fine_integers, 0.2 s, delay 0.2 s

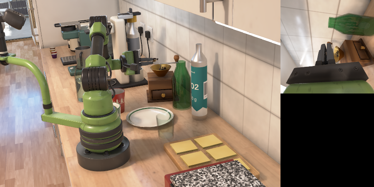R 416 27 209, 72 -69 -6, -25 -17 -95, 3. Camera -893 -658 653, 81 46 -37, 47 -88 -7
41586,2715,20936,-10898,17651,-18855,331

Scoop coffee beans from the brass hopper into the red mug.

41536,2944,21201,-11366,17049,-18451,37
